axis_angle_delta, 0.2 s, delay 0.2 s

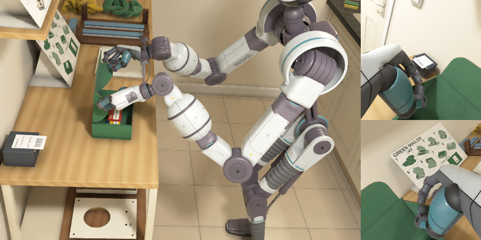R 812 -120 188, 70 44 -56, 53 -85 -1, 0, tips 25 48 132, 32 67 136, 9 55 79. L 816 131 186, 68 -46 -57, -56 -83 0, 0, tips 25 -49 132, 27 -70 135, 9 -56 78. Base. Camera 721 1583 1246, -12 -78 -61, -99 7 11

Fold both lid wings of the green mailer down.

right position: 0.3 2.4 -0.5; rotation: -0.09 0.04 -1.00 9.1; thumb: 0.1 0.9 -0.5; index: -0.2 -1.3 -0.7; middle: 0.0 0.0 0.1
left position: 0.2 -2.2 -0.5; rotation: 0.06 0.04 1.00 8.9; thumb: 0.1 -1.0 -0.5; index: 0.2 1.3 -0.6; middle: 0.0 0.0 0.1
base: 0.0 0.0 0.0
